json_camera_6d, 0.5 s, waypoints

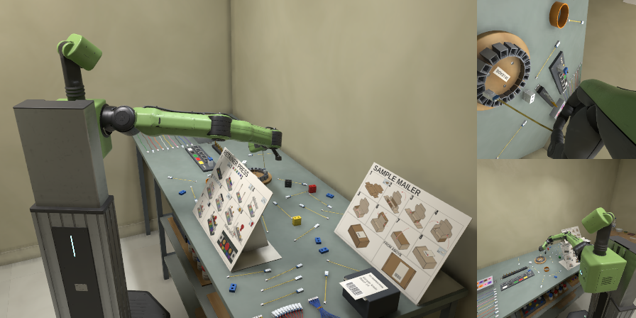R 107 -55 1979, 29 -4 96, -94 18 29, 0, tips 17 39 106, 19 51 108, 7 43 71, -10 40 63. Base. Camera 913, -1 -91 -41
{"arm": {"position": [0.107, -0.055, 1.979], "rotation": [0.178, 0.984, -0.018, -0.940, 0.175, 0.293], "gripper": 0.000, "thumb": [0.017, 0.039, 0.106], "index": [0.019, 0.051, 0.108], "middle": [0.007, 0.043, 0.071], "ring": [-0.010, 0.040, 0.063]}, "base": [0.000, 0.000, 0.000]}

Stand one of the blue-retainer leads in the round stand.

{"arm": {"position": [0.106, -0.053, 1.977], "rotation": [0.219, 0.976, -0.017, -0.938, 0.215, 0.270], "gripper": 0.000, "thumb": [0.018, 0.040, 0.106], "index": [0.019, 0.049, 0.107], "middle": [0.007, 0.043, 0.070], "ring": [-0.010, 0.040, 0.063]}, "base": [0.000, 0.000, 0.000]}
